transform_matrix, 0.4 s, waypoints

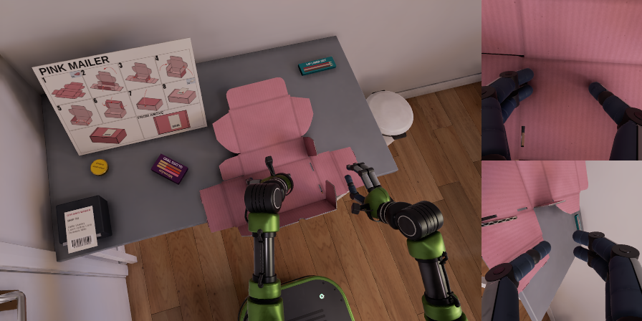R 502 -173 885, 92 10 -39, 40 -15 90, 28, tips 0 -23 145, 12 22 147, -12 22 147. L 576 53 782, 43 5 -90, 0 -100 -5, 71, tips 0 44 145, 12 -43 146, -12 -45 146. Base. Camera 319 258 1770, 32 -14 -94, -28 -96 5
right matrix: -0.034 0.401 0.915 0.502 0.983 -0.153 0.103 -0.173 0.182 0.903 -0.389 0.885; gripper: 0.028; thumb: 0.000 -0.023 0.145; index: 0.012 0.022 0.147; middle: -0.012 0.022 0.147
left matrix: 0.903 0.003 0.429 0.576 -0.020 -0.999 0.049 0.053 0.428 -0.053 -0.902 0.782; gripper: 0.071; thumb: 0.000 0.044 0.145; index: 0.012 -0.043 0.146; middle: -0.012 -0.045 0.146
base: 0.000 0.000 0.000

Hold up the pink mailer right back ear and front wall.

right matrix: 0.551 0.341 0.761 0.565 0.659 -0.738 -0.146 -0.146 0.512 0.582 -0.631 0.889; gripper: 0.030; thumb: 0.000 -0.024 0.146; index: 0.012 0.023 0.147; middle: -0.012 0.023 0.147
left matrix: 0.909 -0.002 0.416 0.574 -0.025 -0.998 0.051 0.054 0.416 -0.056 -0.908 0.772; middle: -0.012 -0.044 0.147
